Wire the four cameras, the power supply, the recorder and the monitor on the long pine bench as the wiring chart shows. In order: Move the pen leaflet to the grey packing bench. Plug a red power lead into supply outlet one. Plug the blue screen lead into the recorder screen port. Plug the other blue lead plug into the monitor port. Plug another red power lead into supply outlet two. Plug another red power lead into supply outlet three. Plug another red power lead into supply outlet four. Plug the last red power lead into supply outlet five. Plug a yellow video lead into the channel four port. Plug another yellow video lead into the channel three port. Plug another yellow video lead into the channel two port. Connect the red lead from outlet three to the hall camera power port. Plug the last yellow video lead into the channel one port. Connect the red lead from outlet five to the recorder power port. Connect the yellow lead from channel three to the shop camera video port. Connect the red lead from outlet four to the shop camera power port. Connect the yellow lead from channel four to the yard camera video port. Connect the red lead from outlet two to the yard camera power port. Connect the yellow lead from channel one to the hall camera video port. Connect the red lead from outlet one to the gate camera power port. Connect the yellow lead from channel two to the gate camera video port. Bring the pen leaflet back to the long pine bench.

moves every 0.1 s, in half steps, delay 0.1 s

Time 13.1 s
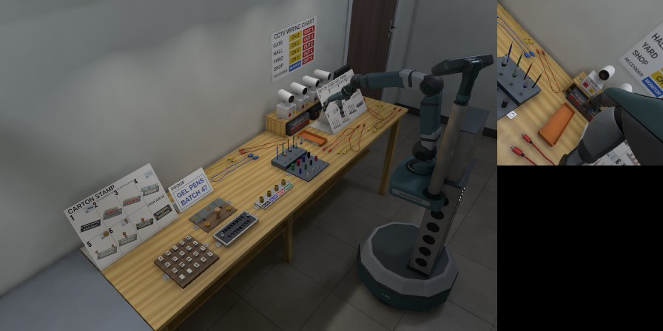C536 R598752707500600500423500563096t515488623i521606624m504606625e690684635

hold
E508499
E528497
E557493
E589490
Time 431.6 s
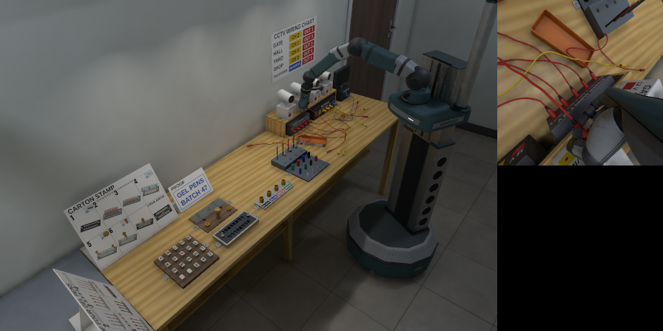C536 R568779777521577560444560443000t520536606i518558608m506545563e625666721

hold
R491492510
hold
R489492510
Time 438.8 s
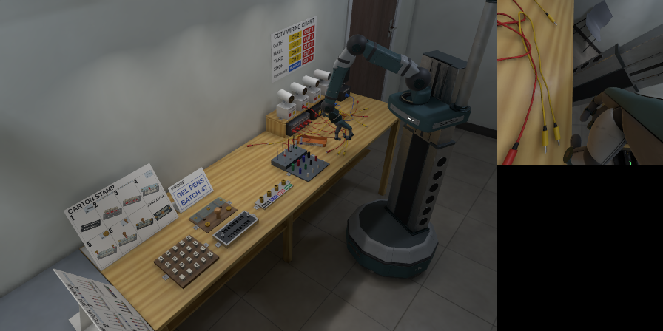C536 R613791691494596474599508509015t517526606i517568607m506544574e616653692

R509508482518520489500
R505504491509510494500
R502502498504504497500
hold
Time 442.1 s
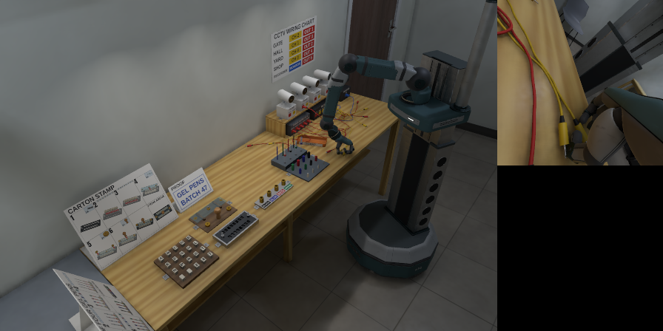C536 R615813689500599487600499495006t518532606i518562608m506544574e608675689

Rt500502500i500495500
Rt500503500i500495500
Rt500500499i500499499
Rt500502498i500498498m500500498
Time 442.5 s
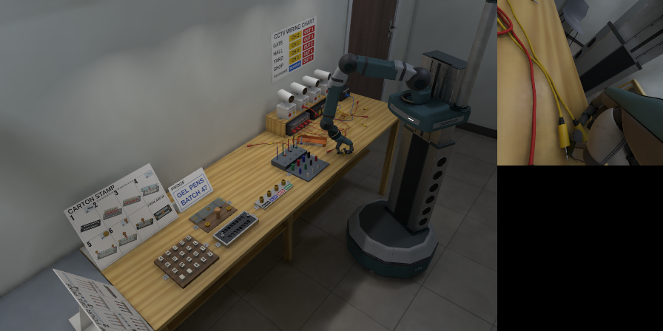C536 R615813689500599487600499495003t518533607i518557608m506544574e608675689

Rt501504497i501497497m500500497
Rt501505498i501496498m500500497
Rt501505498i501495498m500500497
Rm500500497
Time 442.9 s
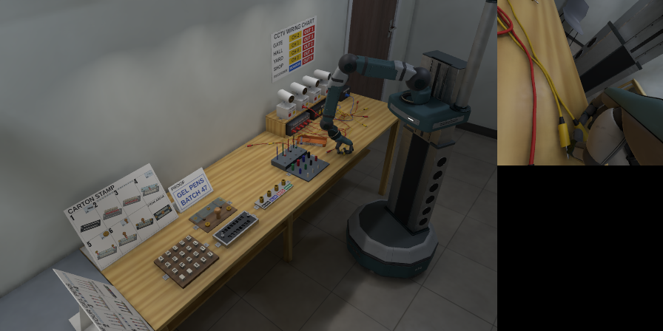C536 R615813689500599487600499495002t518534606i519557607m507544571e608675689

Rt500505498m500500497
Rm500500497
Rm500500497
hold
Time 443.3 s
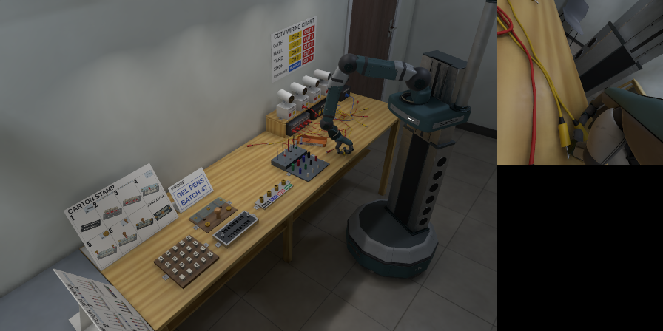C536 R615813689500599487600499495001t518534606i519557607m507544568e608675689

Rt501507497i501493497m500500497
Rt502512494i502488494m500501498
R500496500t502514492i503486492m500501498
R502480502498498502500t502515492m500501498
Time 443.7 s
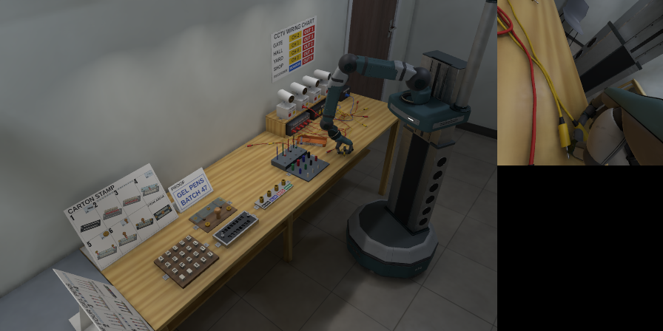C536 R615813689500599487600499495001t518535606i520556607m507544565e608675689

R505460507493494505500t502516492i502486492
R512442520484486511500
R518432534473476519500
R524440545466466528500
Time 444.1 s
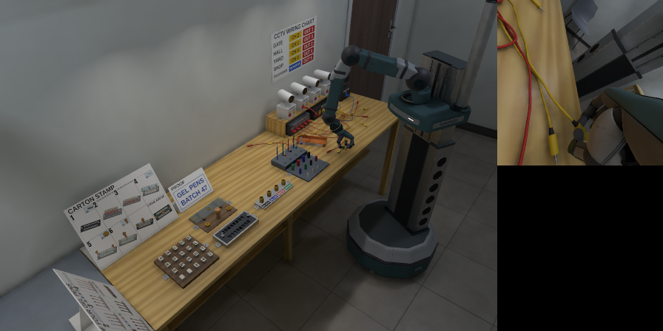C536 R617803692495597478600506503000t517535606i519556608m507545563e611666692

R528454548465460532500
R529466550467456534500
R529472550471452535500
R527478550476448537500
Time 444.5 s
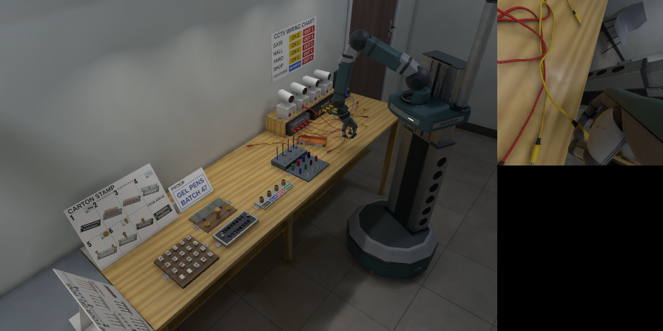C536 R622793702483585450590534528000t517535606i519556608m507545563e622652706

R525482553480446538500
R523484553486444537500
R519484554489440534500
R515484552493438532500
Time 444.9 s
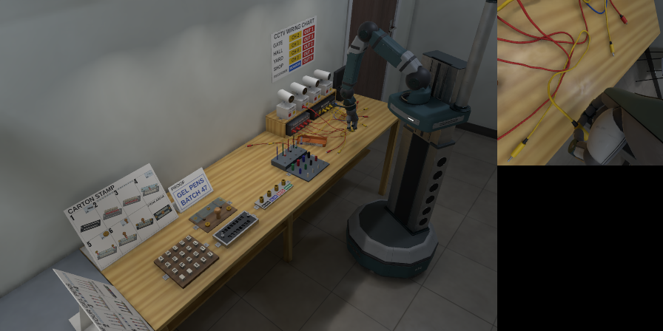C536 R628788714486572432559561553000t517535606i519556608m507545563e635646718

R511484553497438529500
R509486553500436526500
R507488554502434524500
R503488554504432522500
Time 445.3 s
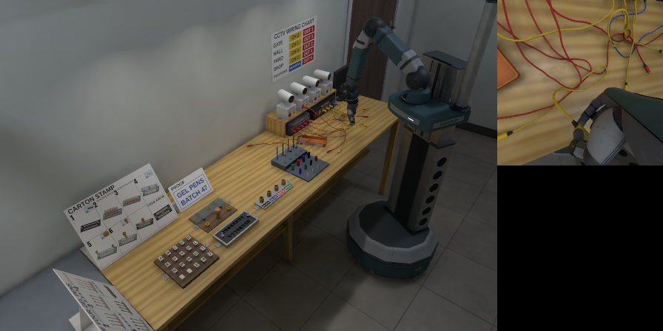C536 R632785726505570428515570569000t517535606i519556608m507545563e643643724

R503486552507432519500
R501486553509432517500
R499488553509432515500
R499490553510432512500
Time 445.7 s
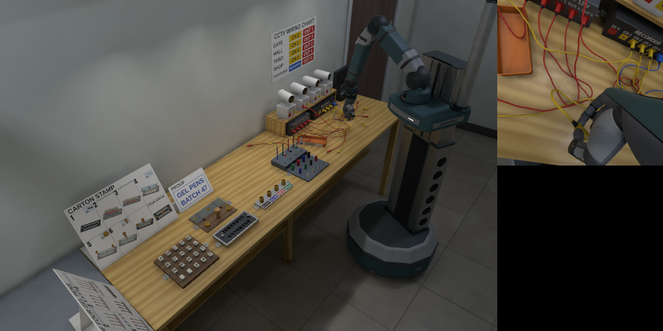C536 R633782740532576443464565567000t517535606i519556608m507545563e649641726

R497490553512432510500
R494488552513430508500
R492488552515430508500
R492490550515430506500
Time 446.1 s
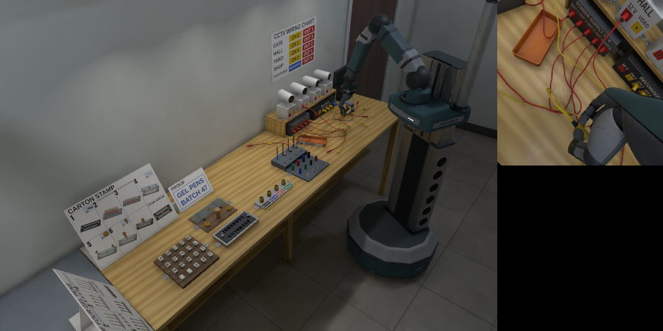C536 R632780751547582469433557548000t517535606i519556608m507545563e650641727

R490492550515432504500
R486494551516432501500
R484496551518432499500
R482496552520432499500
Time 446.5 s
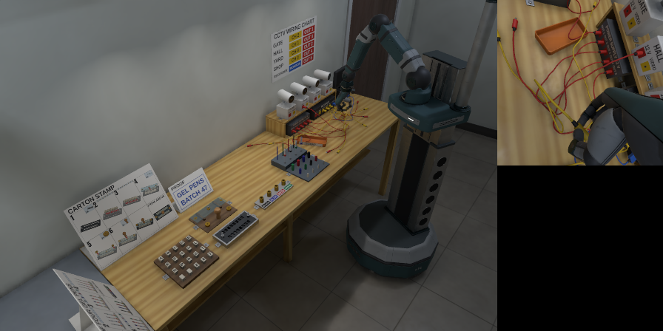C536 R630779763553585505416552514000t517535606i519556608m507545563e650640727

R480496552520432497500
R474498553519434495500
R468502552521436494500
R462506553521438494500
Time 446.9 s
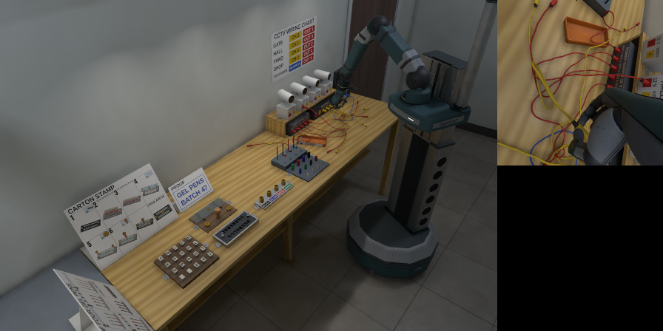C536 R624778776543580542419554479000t517535606i519556608m507545563e649642728

R458510552521440492500
R454520552521440492500
R454534552521444492500t504515492i503486491
R461560545517458493500
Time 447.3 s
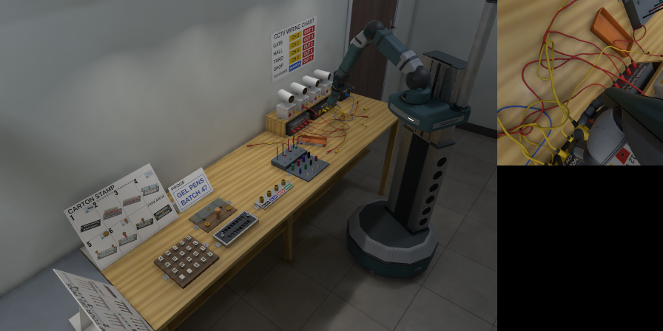C536 R614781789521569569437564455000t517535606i519556608m507545563e646649730

R467584534513472496500
R476594524508484499500
R482588515
R487564508
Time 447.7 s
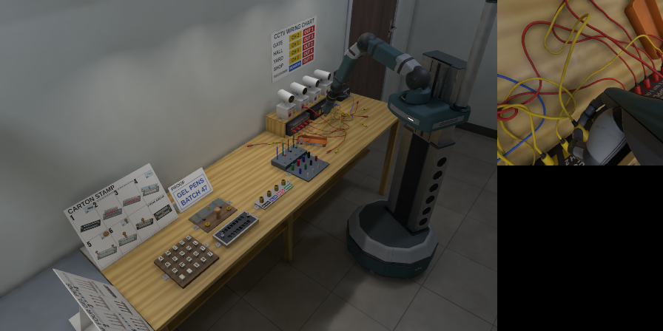C536 R607799797510563577449569450000t518535606i519556608m507545563e641666736

R490538504
R494516501
R498506498500500500500
hold
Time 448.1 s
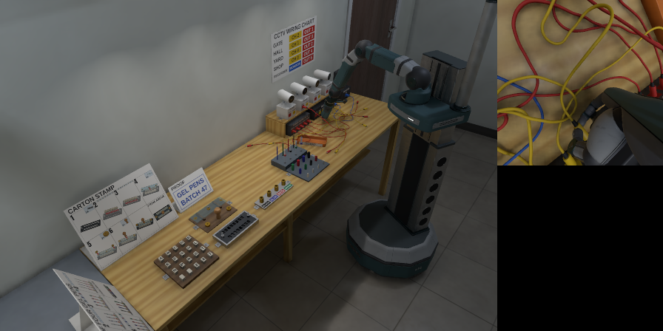C536 R605806798510563577448569450000t518535606i519556608m507545563e639675738

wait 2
R498500500
R493506509
R487512516
R485510517
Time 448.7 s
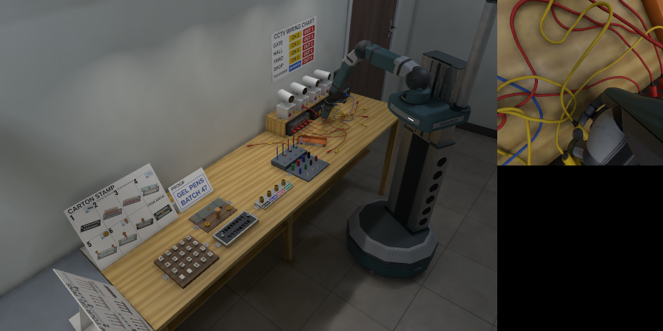C536 R605807798510563577448569450000t518535606i519556608m507545563e639676738

R486502514
R489500510
R491500508
R495500505
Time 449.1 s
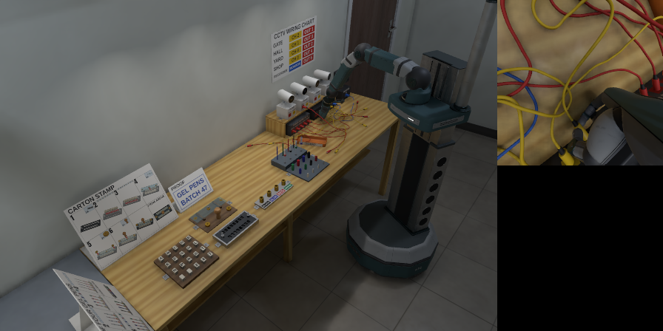C536 R602808801510563577448569449000t518535606i519556608m507545563e638680738

hold
hold
hold
R500496500t502512494i502488493
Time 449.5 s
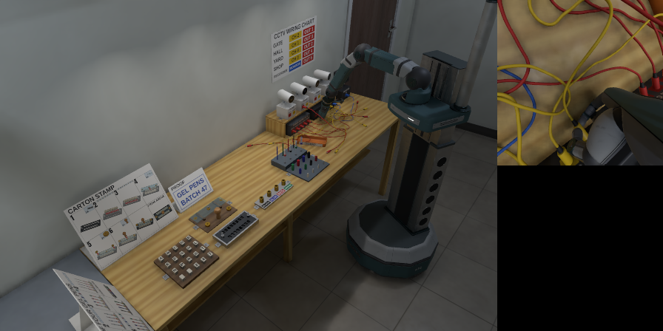C536 R601808802510563577448569449000t519535606i519556608m507545563e638680738

R498492498t502510495i502490494
R498490498500498500500t501509496i501491495
R498490498t501508496i500492495
R496490501t501507497
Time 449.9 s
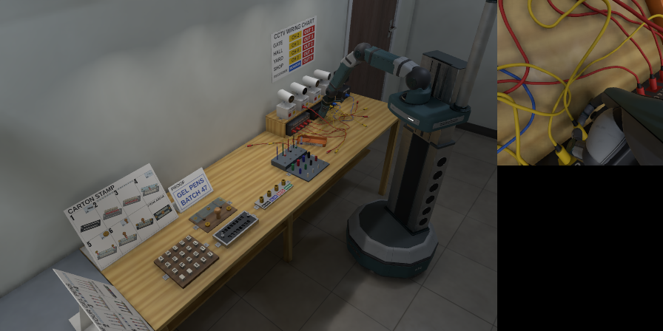C536 R601806801509563577449569449001t519535607i519556608m507545563e638679738

R494488501i501493496
Rt501506497
hold
hold
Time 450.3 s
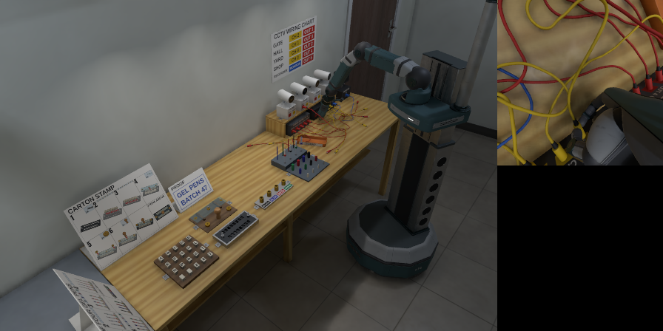C536 R600805801509564577449569449001t519534606i518557608m507545563e638678738

R500498502
hold
hold
R497498505t501511495i503488493m500500501
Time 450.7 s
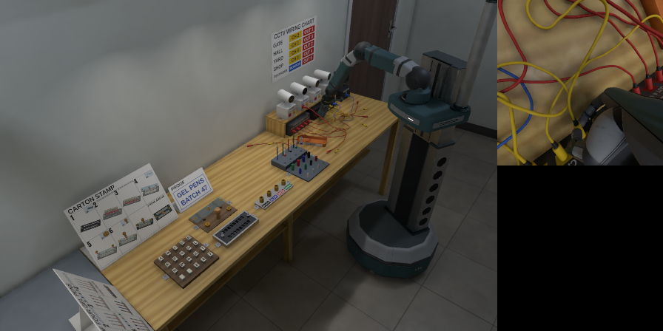C536 R600805801509563577449569449002t519534606i518557608m507545563e638678738

R493496509t502516491i504484489
R490496512t502517491
R488494514i504483488m500500499
R490494512
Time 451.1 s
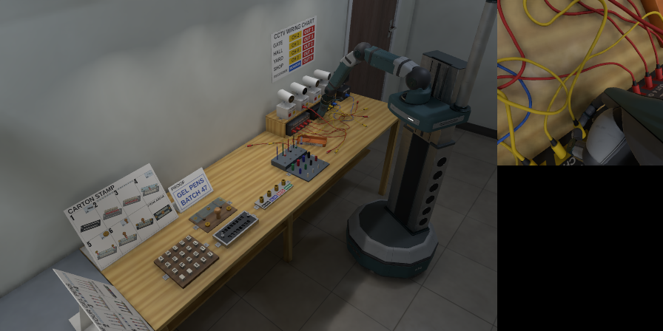C536 R599805802509564577449569449001t519535606i518557608m507545564e638678738

R492494512t501516491
R492494512
R492494512
R490492512502500502500
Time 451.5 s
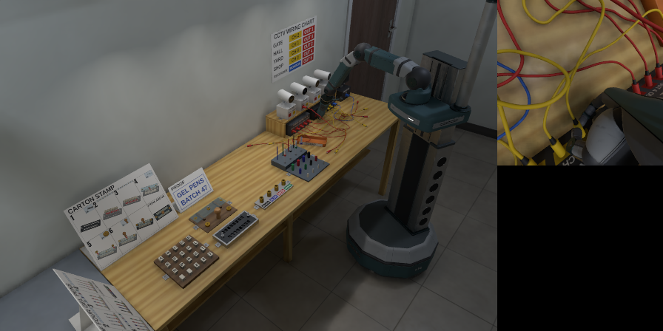C536 R599805802509564576449569448001t520535606i519557608m507545563e638679738

hold
R490492512
hold
hold
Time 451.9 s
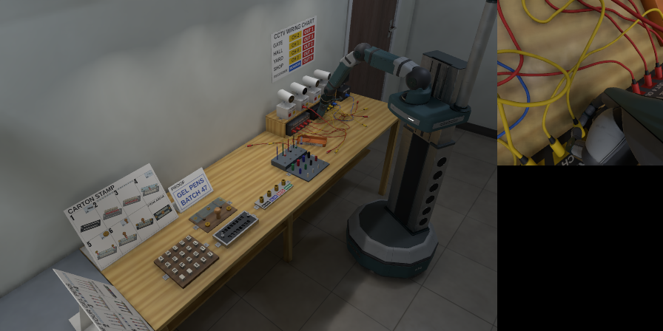C536 R599805803509564576450569448001t521535606i519557608m507545563e637679738

R492492512
Rt499515492
hold
hold
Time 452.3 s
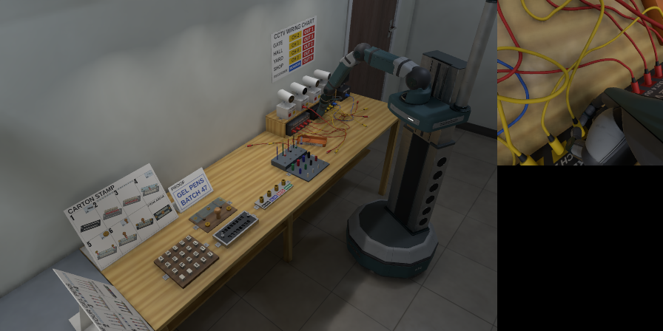C536 R598805803509564577449569448001t521536606i519557609m507545563e637679738

hold
hold
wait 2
R493492509
R490490514
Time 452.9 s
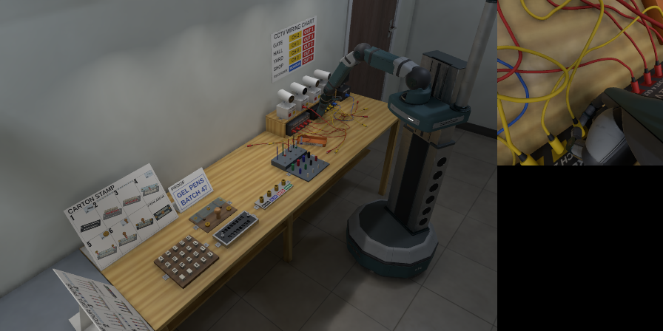C536 R598805803509564577449569448000t520536606i518557609m507545563e637679738

hold
R488492514t499516491i503483489
hold
R488494514
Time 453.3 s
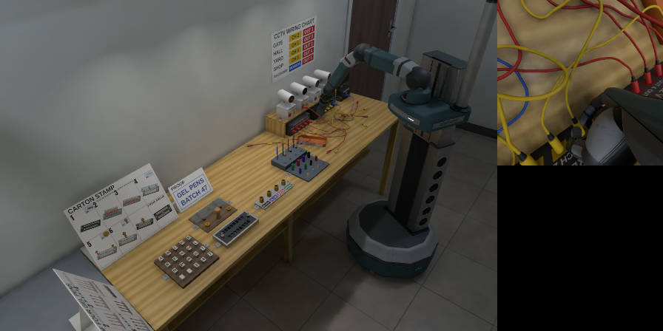C536 R598805804509564576450569448000t521536606i519557609m507545563e637680738

R488494514
R488492514
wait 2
R495494509t498512493i502485491
R499496504t498510494i501487492
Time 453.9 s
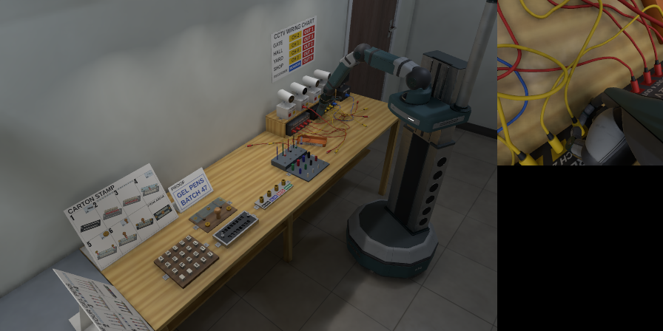C536 R598805804509564576450569448000t521536606i520557609m507545563e637680738

R501496504t498509495i501489493
R501496504t498508496i501490494
Rt498507496i500491494
Rt499506497i502491495
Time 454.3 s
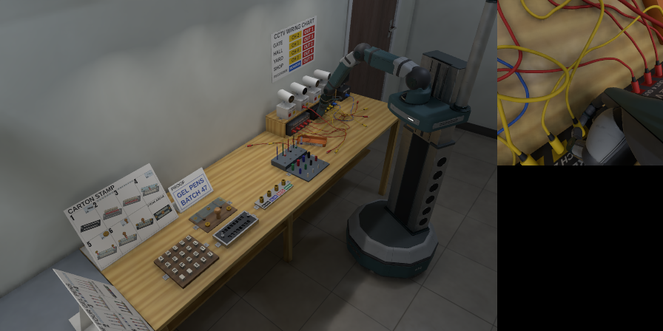C536 R598805804509563577449569449001t520536606i518558609m507545563e637679738

hold
Rt499505497
Rt499507496i502490494
R493496507t500512494i503485491m500500501
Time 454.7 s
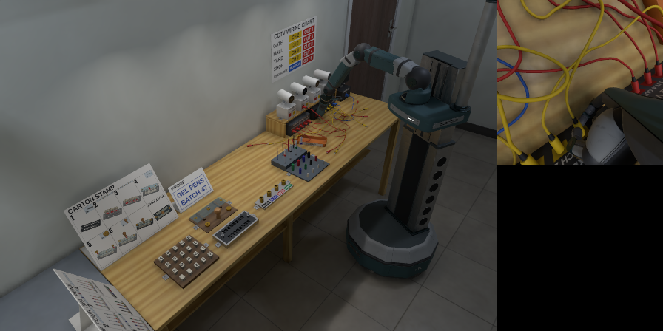C536 R598805804509563577449569449001t520536606i519558609m507545563e637679738

R490494512t501515491i504482488
R490492514
R490492514
R490490514m500500499
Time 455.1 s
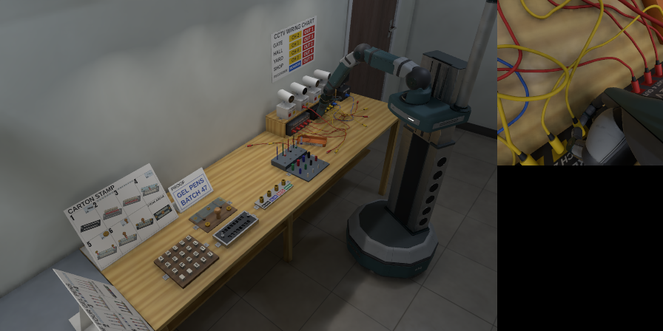C536 R598805804509564576450569448001t520536606i518558609m507545563e637680738

R488490514
R488490516
hold
hold
R488490514
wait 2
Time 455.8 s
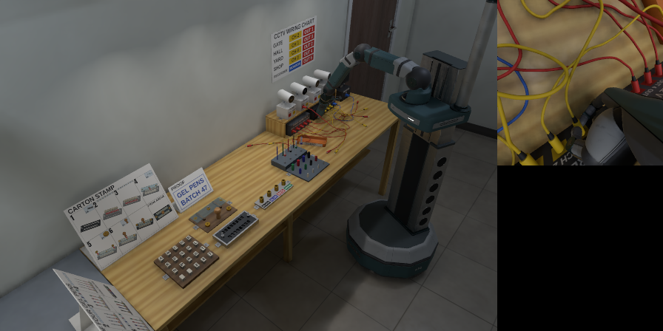C536 R598805804509564576450569448001t521536605i518558609m507545563e637680738

hold
R487492516
R487494516
R487492516
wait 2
R494494511t498513494i503485491
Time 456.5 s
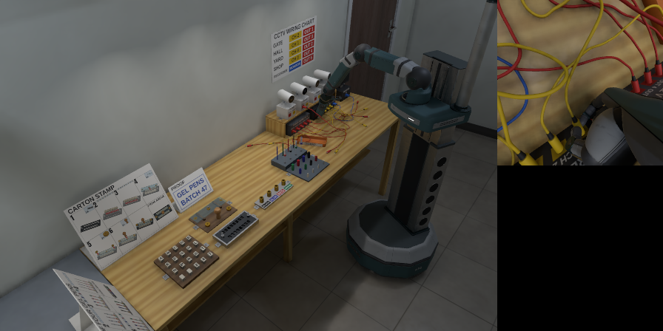C536 R598805804509564576450569448001t521536605i518558609m506545562e637681738

R499496506t498510495i503487492
R501496504t497509496i502488493
R501498504t497507496i502489494
Rt498507497i502490495
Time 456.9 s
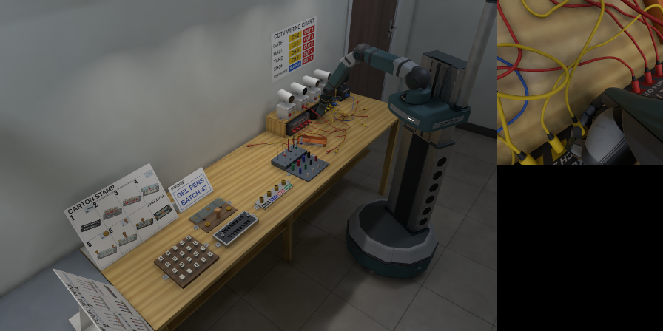C536 R598805804508563577449569449001t521536606i518558609m506545562e637680738

Rt498506497
Ri502491495
Rt498505498
Rt499504498i501493496
R500498502t500501500i500498499
R502500500t500499500i499501500
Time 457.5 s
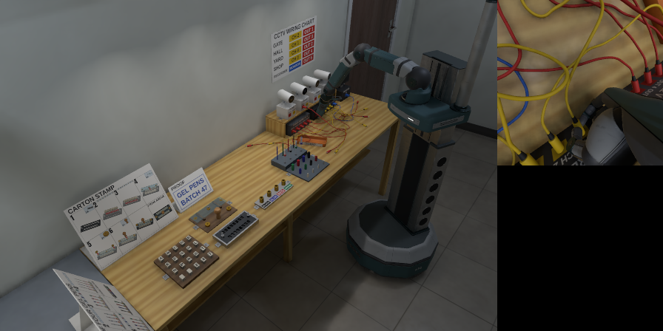C536 R598805804509563577449569449001t520536606i518558609m506545562e637680738

R502500500t501496502i500503500
Rt500494502i499505500
Rt499493501i499508499m500499505
R502500500t498496500i500505498m500499506
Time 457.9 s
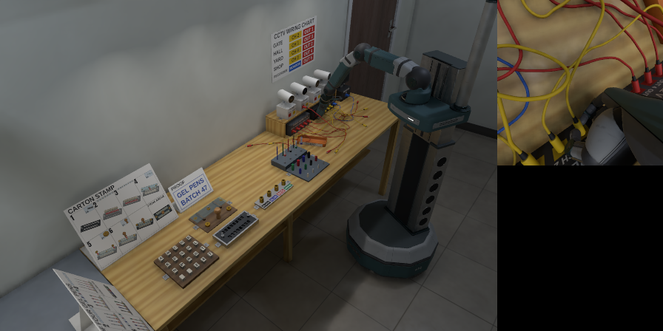C536 R598805804509563577449569449007t520531607i518562609m507545563e638679738

R505502495t498499499i500502499m500500506
R507502493m500500506
R507502493i500499500m500500506
R507502493t499500500
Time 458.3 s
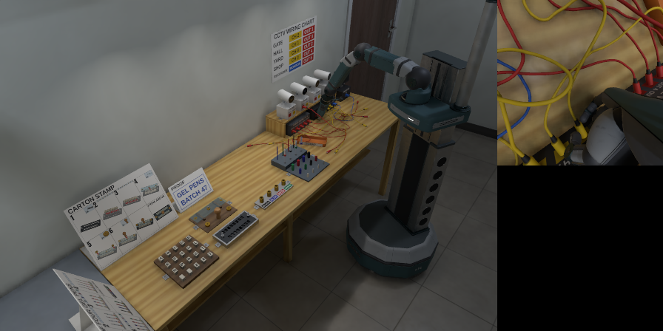C536 R599805803509563577449569449011t518529606i517566608m507544571e638679738

R505502495
hold
hold
Rt500505500i500495500
hold
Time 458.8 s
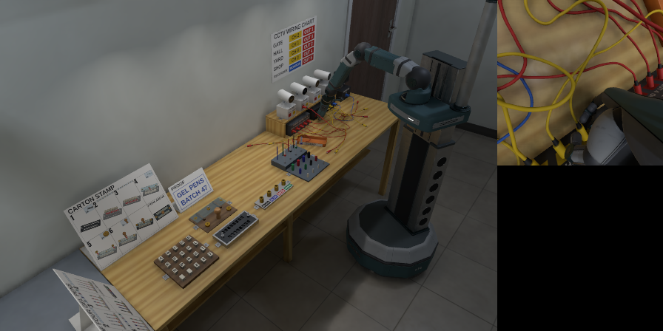C536 R600805802509563577449569449010t518529606i518565608m507544574e638679738

Rt500504500i501495500
Ri501495500
Rt500496500i501495500
Rt500496500i500495500
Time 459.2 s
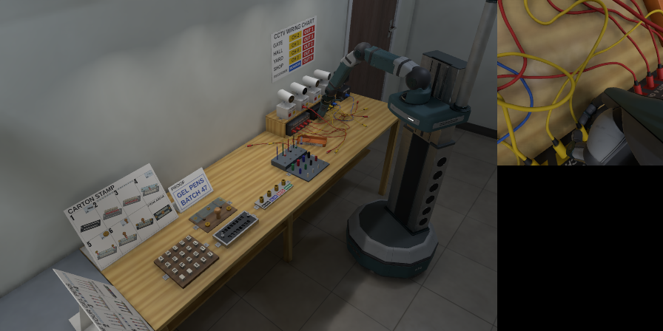C536 R600805802509563577449569449003t518533607i519558608m507544574e638679738

Rt500499499i500499499
Rt500504499i500498498m500500499
Rt501506498i501496497m500500497
Rt501505498
Rt501505498i501494497m500500497
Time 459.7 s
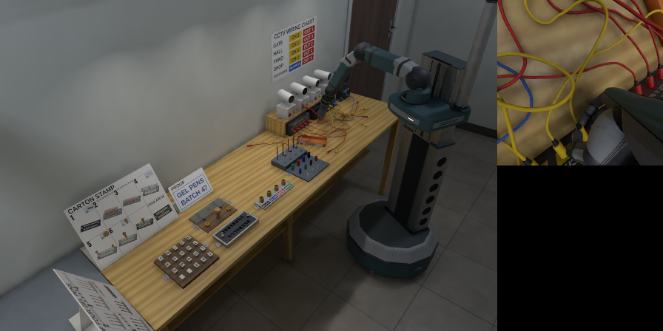C536 R600805802509563577449569449002t518534606i519557607m507544572e638679738

Rm500500497
Rm500500497
Rm500500497
Rt500504498m500500497
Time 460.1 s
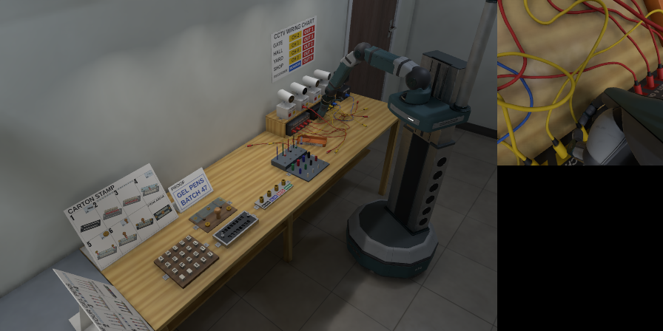C536 R600805802509563577449569449001t518534606i519557607m507544569e638679738

Rm500500497
hold
R498500502t501509496i502490495m500501498
R495500505t502514492i503486491
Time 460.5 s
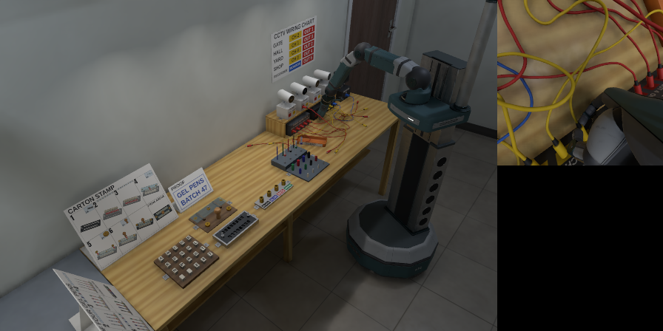C536 R600805802509563577449569449001t518534606i518557608m507544565e638679738

R491498508t502515492i503485491m500501498
R489498510t502516492i503484491
R489498510
R490496512
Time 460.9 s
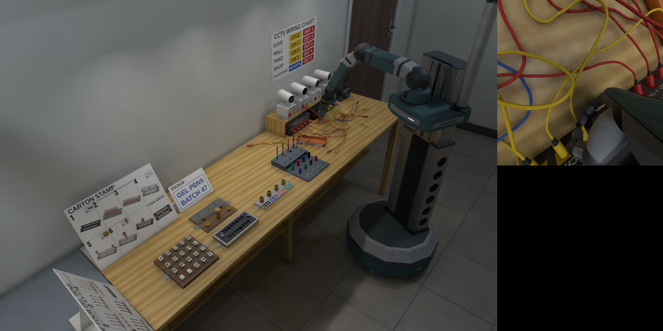C536 R600806803509564577449569449001t519535605i519556607m507545563e638680738

R488496512i503485490
R488496514
R488496514502500502500
R488496514502498502500
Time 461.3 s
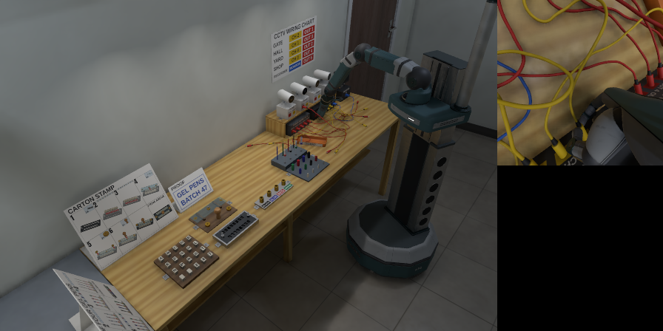C536 R599806803509564577449569448001t519535605i519556607m507545563e638680738

hold
R489496516502500502500
R489496516502500502500
hold
R488496516502500502500
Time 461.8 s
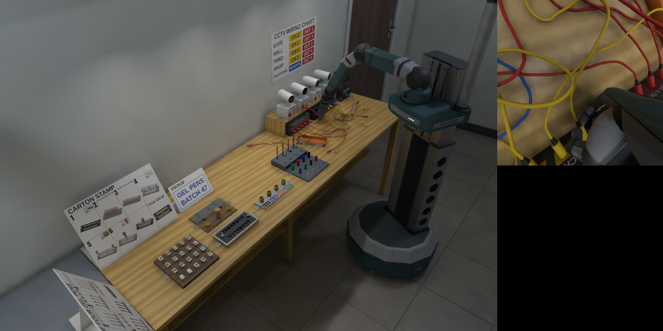C536 R599806803508563577450570448001t520535605i519556607m507545563e638680738

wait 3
R487494516
R487494518502500502500
hold
R487494518
hold
hold
R494498511t499512495i503487493
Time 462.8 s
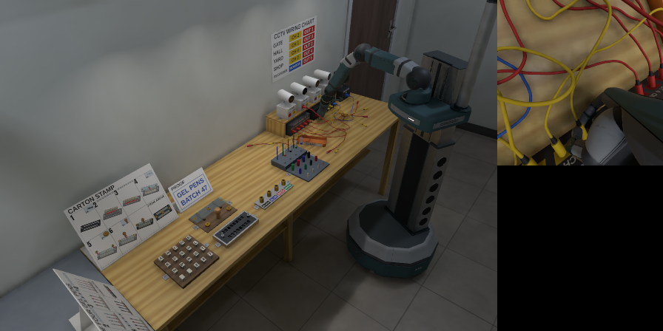C536 R599806803507563578450570448000t521535604i519556607m507545563e638680738

R499500506t498510496i502489494
R501500504t498509497i502491495
Rt498507498i501492496
R499502504t499507498
